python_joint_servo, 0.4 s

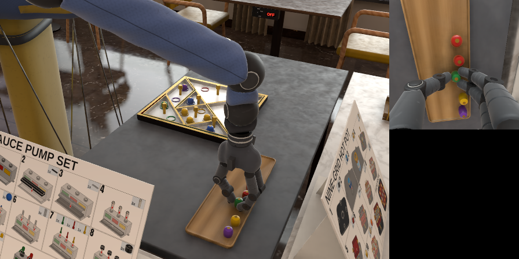R joints 76 70 -104 83 -60 -4 133, 679 -703 29, 5 -3 -100, 86 -50 5, 12, tips 0 -17 176, 15 18 178, -15 17 178. Torso joints 832. Base. Camera 590 -1496 737, -3 85 -53, 100 5 2
arm.servo_j([1.320, 1.221, -1.813, 1.450, -1.045, -0.073, 2.329])
arm.gripper.move(0.012)
arm.move_thumb(0.000, -0.017, 0.176)
arm.move_index(0.015, 0.018, 0.178)
arm.move_middle(-0.015, 0.017, 0.178)
torso.move(0.832)
base.move(0.000, 0.000, 0.000)

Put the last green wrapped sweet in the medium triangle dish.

arm.servo_j([1.327, 1.225, -1.809, 1.457, -1.056, -0.074, 2.330])
arm.gripper.move(0.000)
arm.move_thumb(0.000, -0.010, 0.174)
arm.move_index(0.015, 0.012, 0.176)
arm.move_middle(-0.015, 0.012, 0.176)
